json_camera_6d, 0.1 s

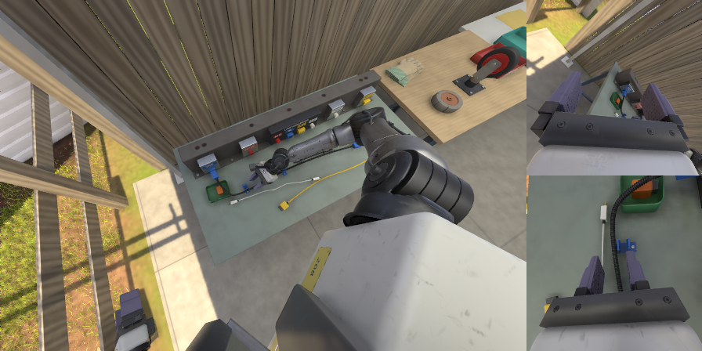R -37 34 815, -64 60 49, -51 -80 31, 37. L -361 343 465, -52 -68 52, 49 -74 -46, 94. Base. Head -57 69. Camera 838, 0 -36 -93
{"right": {"position": [-0.037, 0.034, 0.815], "rotation": [-0.576, 0.049, -0.816, -0.510, -0.802, 0.312], "gripper": 0.037}, "left": {"position": [-0.361, 0.343, 0.465], "rotation": [-0.694, -0.015, -0.720, 0.495, -0.736, -0.462], "gripper": 0.094}, "base": [0.000, 0.000, 0.000], "head": [-0.999, 1.200]}

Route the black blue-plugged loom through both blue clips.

{"right": {"position": [-0.038, 0.036, 0.818], "rotation": [-0.575, 0.051, -0.817, -0.513, -0.800, 0.312], "gripper": 0.037}, "left": {"position": [-0.361, 0.343, 0.465], "rotation": [-0.694, -0.015, -0.720, 0.495, -0.736, -0.462], "gripper": 0.094}, "base": [0.000, 0.000, 0.000], "head": [-0.996, 1.200]}
